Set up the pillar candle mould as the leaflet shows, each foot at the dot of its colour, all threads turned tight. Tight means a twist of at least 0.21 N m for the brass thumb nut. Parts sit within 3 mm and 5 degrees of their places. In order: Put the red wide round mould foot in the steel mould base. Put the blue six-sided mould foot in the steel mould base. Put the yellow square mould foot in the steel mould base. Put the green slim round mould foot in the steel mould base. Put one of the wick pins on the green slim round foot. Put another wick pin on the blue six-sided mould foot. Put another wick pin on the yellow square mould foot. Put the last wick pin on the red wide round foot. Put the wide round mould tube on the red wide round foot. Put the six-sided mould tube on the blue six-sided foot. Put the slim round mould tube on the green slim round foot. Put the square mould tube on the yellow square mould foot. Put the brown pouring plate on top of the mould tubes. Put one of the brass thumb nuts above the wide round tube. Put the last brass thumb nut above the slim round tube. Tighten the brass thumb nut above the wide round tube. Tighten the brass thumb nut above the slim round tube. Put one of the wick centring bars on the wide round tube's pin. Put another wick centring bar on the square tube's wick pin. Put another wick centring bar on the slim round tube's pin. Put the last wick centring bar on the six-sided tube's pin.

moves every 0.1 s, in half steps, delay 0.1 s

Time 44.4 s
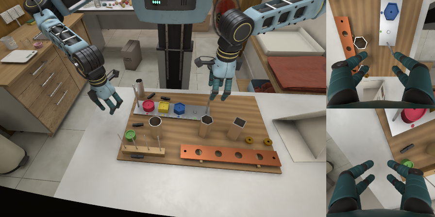C550 R444624356500600501586501449028t519477630i519522630m481522630r481478630e394553413 L548605355499600500512500599055t518536630i519464631m481464631r481536631e617537380

R546528453498492498500i500504501m500504501r500496501 L638492502
R546528453498492500500 L640492509500496498500
R546528453498492500500 L639492518
R545528455498492500500 L638494524
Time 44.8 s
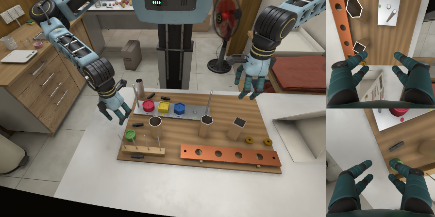C550 R452629348500600501588501453036t519474632i519526631m481526631r481474631e402556404 L572603355499600500510500599055t518536630i519464631m481464631r481536631e630537400

R540526460498494500500 L637494526502498498500
R534526465498494498500 L635494529e512504614
R527526471 L627494528500496498500e506504601
R520526478498496498500 L614496526e498510582
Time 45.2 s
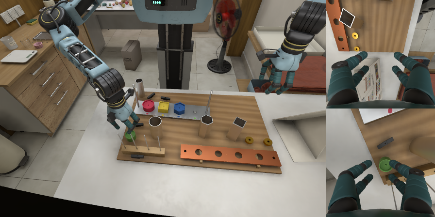C550 R459634340500600501590500457036t519474632i519526631m481527631r481474631e410559397 L595602359499600500509500600055t518536630i519464631m481464631r481536631e635537421

R510524488 L585510519e497506551
R503522495498498500500 L555522514e498500525
R500514500 L526522508e499496506
Le500496502
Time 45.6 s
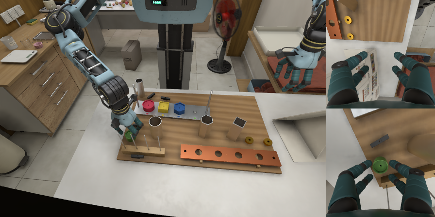C550 R462639338500600500591500458036t519474632i519526631m481527631r481474631e415562395 L609605362499600500508500600055t518536630i519464631m481464631r481536631e635538433

hold
hold
R498500502
hold
hold
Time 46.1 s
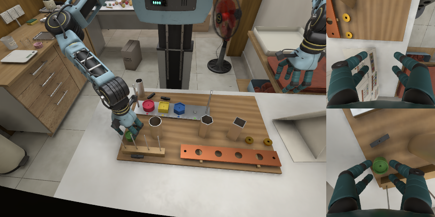C550 R462639338500600500591500458036t519474632i519526631m481527631r481474631e415562395 L610605362500600500508500600055t518536630i519464631m481464631r481536631e635537433

L496498503
L494498503
hold
hold
hold
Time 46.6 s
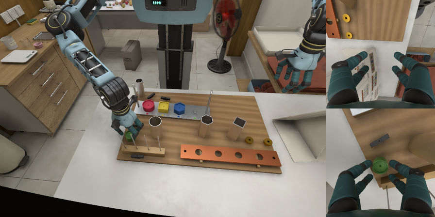C550 R462639338500600500591500458036t519474632i519526631m481527631r481474631e415562395 L610605362500600500508500600055t518536630i519464631m481464631r481536631e635537433

R498512500
R496526501t500501500i500499500m500499500r500501500
R498536500t500505499i500494499m500494499r500506499
R498534502t500502500i500497500m500497500r500503500
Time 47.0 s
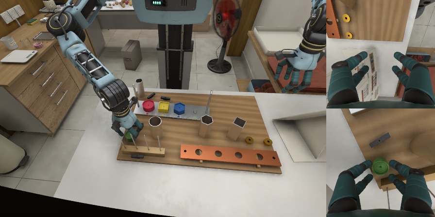C550 R461642338500600500591500458035t519475632i519526631m481526631r481474631e416563395 L610605362500600500508500600055t518536630i519464631m481464631r481536631e635537433

Rt500506498i500493498m500493498r500507498
R498510502t500499500i500501500m500500501r500499500
R498502502m500501500
Rt500499501i500497501m500497501r500503501
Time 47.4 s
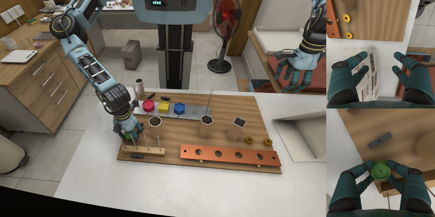C550 R461646338500600500591500458028t519478631i519522630m481522631r481478630e417565395 L610605362500600500508500600055t518536630i519464631m481464631r481536631e635537433

Rt500499500m500495500r500503500
Rr500504500
Ri500495500m500495500r500499500
Rt500503500i500496499m500496499r500504499
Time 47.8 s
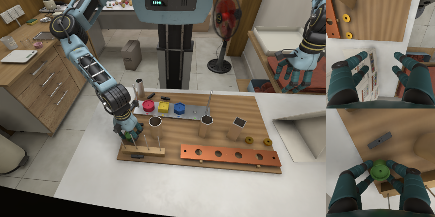C550 R461646338500600500591500458027t519477631i519519631m481519631r481479631e417565395 L610605362500600500508500600055t518536630i519464631m481464631r481536631e635537433

Rt500509498i500489496m500489496r500512496
Rt500513496i500483493m500483493r500520493
Rt500508497i500487495m500488495r500514495
R498496502
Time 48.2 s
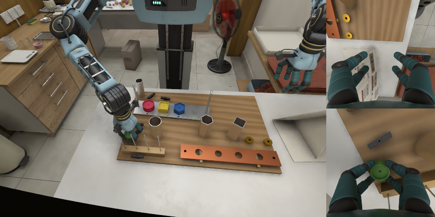C550 R461646338500600500591500458020t519481630i519517630m481515630r481482630e417565395 L610605362500600500508500600055t518536630i519464631m481464631r481536631e635537433

R498488502
R498480502
R498476502
R498476502
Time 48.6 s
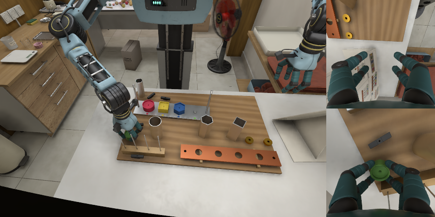C550 R461644338500600500591500458020t519481630i519517630m481516630r481481630e417564395 L610605362500600500508500600055t518536630i519464631m481464631r481536631e635537433

R500482502
hold
hold
hold
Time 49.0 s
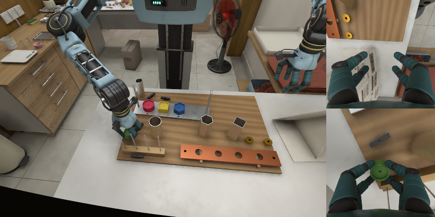C550 R461641338500600500591500458020t519481630i519517630m481516630r481481630e416563395 L610605362500600500508500600055t518536630i519464631m481464631r481536631e635537433

hold
hold
R496500503
R494500503
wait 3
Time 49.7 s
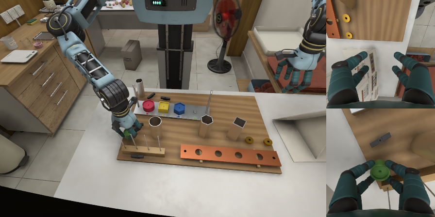C550 R461641338500600500591500458020t519481630i519517630m481516630r481481630e415563395 L610605362500600500508500600055t518536630i519464631m481464631r481536631e635537433

R498474502e495484497
R500446502e487472496
R505416505500502500500
R514402510500506500500i500487495r500514495
R536398518500512500500t499507498i500485494m500487495r500516494
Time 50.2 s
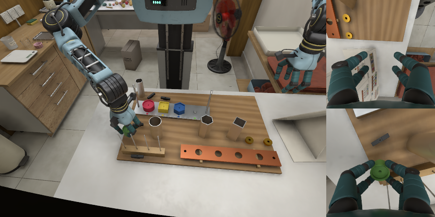C550 R461634338500600500591500458020t519481630i519517630m481516630r481481630e413560395 L610605362500600500508500600055t518536630i519464631m481464631r481536631e635537433

R558404526500518500500t499509498i500483493m500485494r500518493
R584426536502526500500t499509497i501482492m501484493
R603450542502532500500
R617476550502538500500i501483493e557502467
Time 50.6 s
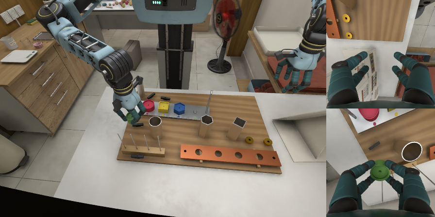C550 R470618341500600499586500449020t519481630i519516630m481515630r481482630e413555393 L610605362500600500508500600055t518536630i519464631m481464631r481536631e635537433

R621492553500540500500
R624500555500540500500
R624504555500540500500
R626504555500540498500
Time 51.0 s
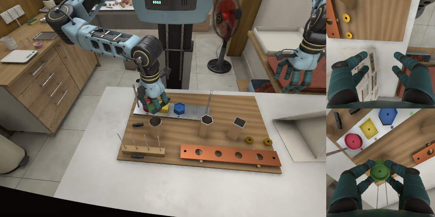C550 R490615350499600500572500431019t519481630i519516630m481515630r481482630e424556388 L610605362500600500508500600055t518536630i519464631m481464631r481536631e635537433

R625506553500540498500
R623512553500540498500
R617522552500538498500
R604542546498534498500e594524503
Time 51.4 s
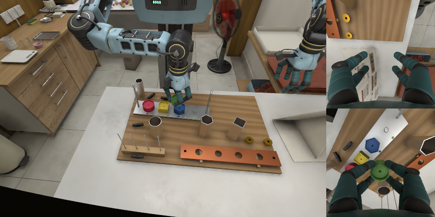C550 R513617358499600500553501415019t519481630i519516630m481515630r481482630e441560384 L610605362500600500508500600055t518536630i519464631m481464631r481536631e635537433

R588564539498528498500
R562584529498520498500
R538592520500512498500
R518584511500506498500
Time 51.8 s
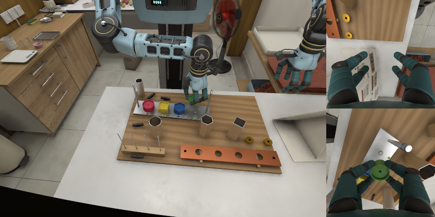C550 R529627365499600500537500407019t519481630i519516630m481515630r481482630e456565386 L610605362500600500508500600055t518536630i519464631m481464631r481536631e635537433

R505566505
R498542502
R496520503498500498500
Rt500507498i501487495m501488495r501516494
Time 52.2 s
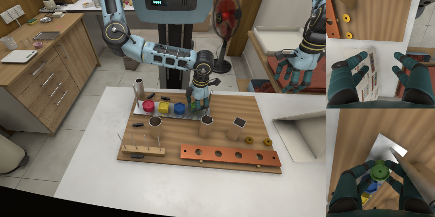C550 R532639366499600501534501406019t519481630i519516630m481515630r481482630e460570389 L610605362500600500508500600055t518536630i519464631m481464631r481536631e635537433

Rt500505499i501490497m501491497r501513496
R498498500i501490496r501513495
Ri501488496m501491497r501513495
R500504500i501488495m501490496r501513495
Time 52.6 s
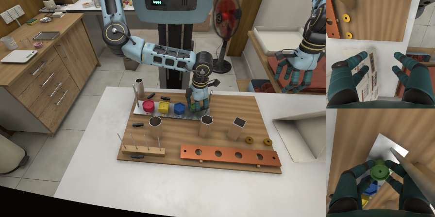C550 R532640366500600500534500406020t519481630i519517630m481516630r481481630e460571389 L610605362500600500508500600055t518536630i519464631m481464631r481536631e635537433

R500510498
R500516500
R498516500
R498512502t499506498i501488496m501491497r501513495
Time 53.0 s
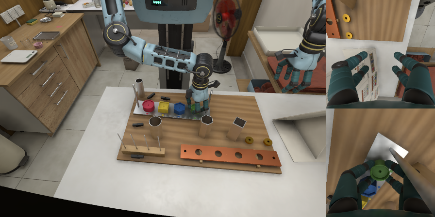C550 R532641366500600500534500406020t519481630i519517630m481515630r481481630e461571389 L610605362500600500508500600055t518536630i519464631m481464631r481536631e635537433

hold
hold
hold
R498498502t500504499i501491497m501492498r501510497
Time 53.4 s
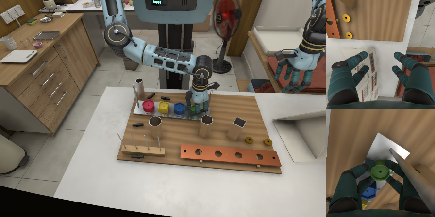C550 R532643366500600500534500406020t519481630i519517630m481516630r481482630e461572390 L610605362500600500508500600055t518536630i519464631m481464631r481536631e635537433

R498496502t500501500i500497499m500497499r500503499
Rt500499500i500501500m500501500r500499500
Rt500497500i500503500m500503500r500497500
Rt500495500i500505500m500505500r500495500
Rt500493500i500508500m500509500r500494500
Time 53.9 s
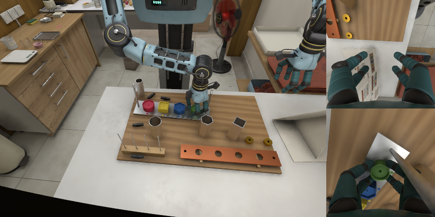C550 R532643366500600500534500406025t519478630i519519631m481518631r481479631e461572390 L610605362500600500508500600055t518536630i519464631m481464631r481536631e635537433

Ri500508500m500508500r500494500
R498496502t499498500i500505500r500497500
R494476501i500502500m500502500
R486452501t500505500i500494500m500494500r500505500
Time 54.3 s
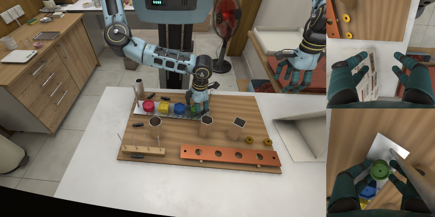C550 R532642366500600500534500406038t519473630i519527631m481526631r481474631e461572390 L610605362500600500508500600055t518536630i519464631m481464631r481536631e635537433

R473426497t500511500i500489500m500489500r500511500e467468477
R460412491t500508500i500492500m500493500r500508500
R441410478502502500500t500503500i500495499m500495499r500506499
R425420467502504500500t500503500i500496500m500497500r500503500
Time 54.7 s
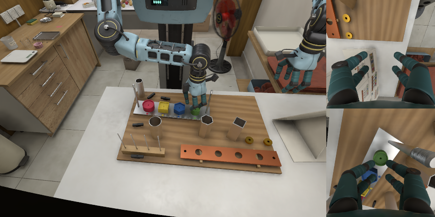C550 R527630365500600499535499406021t519482630i519519631m481518631r481482631e455567387 L610605362500600500508500600055t518536630i519464631m481464631r481536631e635537433

R410436453502506502500i500495499m500495499r500505499
R398452443502506502500t500507498i500489496m500488496r500511496
R393466438502508500500t500501500i500498500m500498500r500501500
R389472435502508500500t500505499i500493498m500493498r500507498
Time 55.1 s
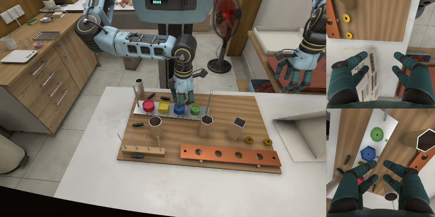C550 R512619356500600500532500405010t519486630i519512629m481511629r481488629e442562385 L610605362500600500508500600055t518536630i519464631m481464631r481536631e635537433

R389476435502508500500t500499500i500501501m500501501r500499501
R389474435500506500500t500498501i500504502m500505502r500496502
R389476435500506500500e445472508
R389476435500508500500
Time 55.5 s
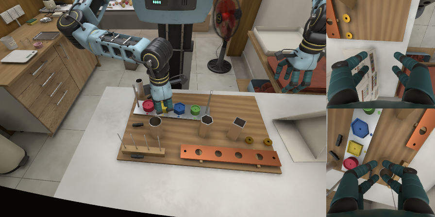C550 R493615345501600501527501404011t519485630i519512630m481512630r481487630e430559387 L610605362500600500508500600055t518536630i519464631m481464631r481536631e635537433

R388476433500508500500
R389476435502508500500
R389474435502506500500i500501500
R389476437500506500500
